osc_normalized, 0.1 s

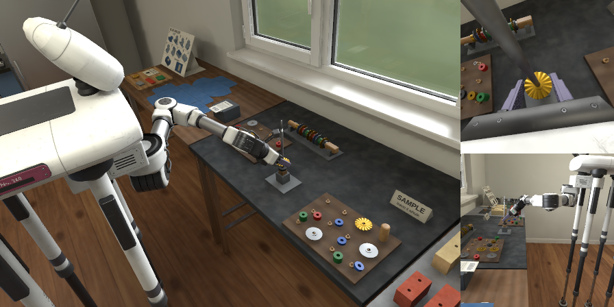R 735 4 115, 71 2 -71, 2 -100 -1, 53. Base. Camera 167 -838 902, 31 75 -58, 88 -47 -13

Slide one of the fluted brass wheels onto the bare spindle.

[0.001, 0.001, -0.033, 0.000, 0.000, 0.000, 0.12, 0.000, 0.000, 0.000]
